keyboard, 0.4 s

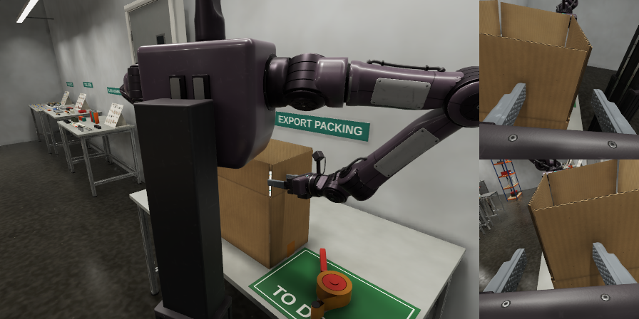R 124 363 862, -65 18 74, 76 10 65, 80. L -142 361 1169, 65 17 -74, -74 -8 -67, 80. Base. Camera 725, -1 32 95, 100 3 0

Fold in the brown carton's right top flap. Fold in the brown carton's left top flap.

R> a24 f15 w28 k2 e1 j2 L> d24 f15 s28 k2 q1 j3
